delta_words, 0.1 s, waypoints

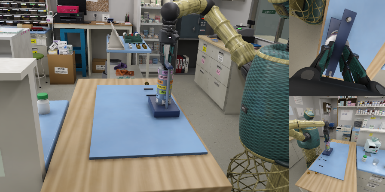R 121 301 1239, 0 100 0, -99 0 -14, 25. Base. Camera 581, 2 37 93, 100 -4 0

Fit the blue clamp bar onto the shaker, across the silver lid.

R right 0 cw 1 open 14 B500500500
